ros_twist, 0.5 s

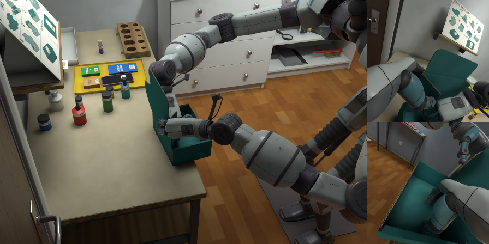R 762 -65 823, 0 0 -100, 5 100 0, 55, tips 20 18 153, 30 93 154, 5 95 154. L 800 47 980, 11 -84 -54, -99 -13 0, 37, tips 21 -23 153, 30 -81 154, 6 -79 155. Base. Camera 1041 1092 1913, -20 -73 -66, -97 25 2

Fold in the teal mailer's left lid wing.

right_twist: {linear: {x: 0.000, y: 0.000, z: 0.000}, angular: {x: 0.00, y: 0.00, z: 0.00}}
right_gripper: {position: 0.052}
right_thumb: {thumb_x: 0.000, thumb_y: 0.000, thumb_z: 0.000}
right_index: {index_x: 0.000, index_y: 0.000, index_z: 0.000}
right_middle: {middle_x: 0.000, middle_y: 0.000, middle_z: 0.000}
left_twist: {linear: {x: 0.003, y: -0.010, z: -0.001}, angular: {x: 0.00, y: 0.00, z: 0.00}}
left_gripper: {position: 0.031}
left_thumb: {thumb_x: 0.000, thumb_y: 0.000, thumb_z: 0.000}
left_index: {index_x: 0.000, index_y: 0.012, index_z: 0.000}
left_middle: {middle_x: 0.000, middle_y: 0.000, middle_z: 0.000}
cmd_vel: {linear: {x: 0.000, y: 0.000}, angular: {z: 0.000}}
